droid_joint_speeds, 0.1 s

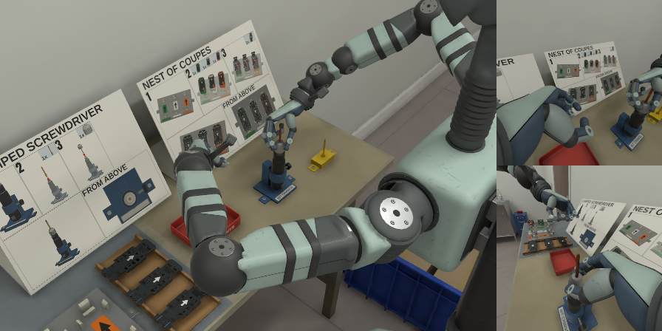R joints 112 32 46 98 -3 -25 -32, 475 5 154, -47 52 -71, 74 68 1, 17, tips 14 25 104, 20 53 105, 7 57 105, -9 36 47. L joints 110 69 70 111 30 -13 -33, 507 177 209, -12 -70 -70, -99 17 1, 7, tips 14 -25 91, 15 -54 92, 5 -36 62, -8 -34 56. Torso joints 714. Base. Camera -213 866 1114, 50 -54 -68, -73 -68 1

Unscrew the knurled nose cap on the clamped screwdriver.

[-0.03, -0.06, -0.01, -0.14, -0.02, -0.20, -0.04, 0.97, 0.000, 0.000, 0.000, 0.000, 0.000, 0.000, 0.000, 0.000, 0.000, 0.000, 0.000, 0.000, 0.00, 0.00, 0.00, 0.00, 0.00, 0.00, 0.00, 0.90, 0.000, 0.000, 0.000, 0.000, 0.000, 0.000, 0.000, 0.000, 0.000, 0.000, 0.000, 0.000, 0.000, 0.000, 0.000, 0.00]
